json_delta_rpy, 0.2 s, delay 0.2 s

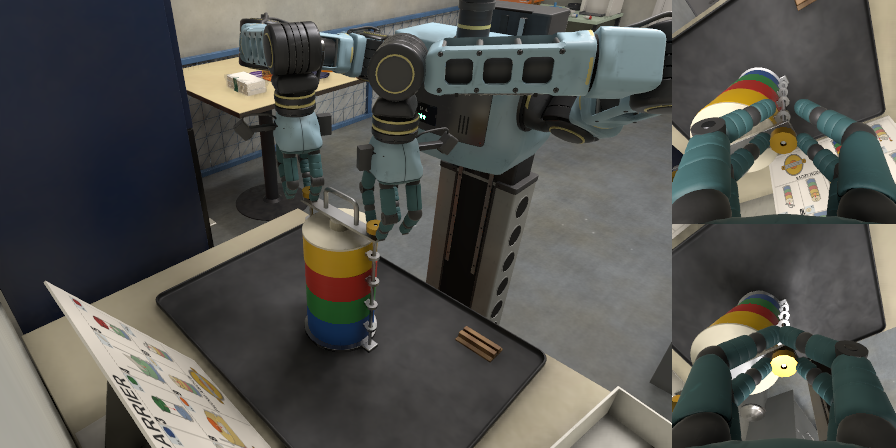R 476 -15 259, 0 0 -100, -45 -89 0, 0, tips 18 -8 126, 19 2 124, -19 17 130, -19 -18 130. L 443 146 259, 0 0 -100, 45 89 0, 15, tips 19 17 130, 19 -15 130, -19 -20 132, -19 20 131. Base. Camera 891 513 629, -57 -61 -55, -73 69 0

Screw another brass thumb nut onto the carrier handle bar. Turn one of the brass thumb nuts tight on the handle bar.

{"right": {"position": {"x": -2.7, "y": -2.8, "z": 0.3}, "rotation": {"roll": -0.1, "pitch": 0.0, "yaw": -12.4}, "grip": 0.19}, "left": {"position": {"x": 3.2, "y": 3.1, "z": -0.3}, "rotation": {"roll": 0.2, "pitch": -0.4, "yaw": -12.4}, "grip": 0.18, "middle": {"middle_x": 0.0, "middle_y": 1.1, "middle_z": -0.1}}}
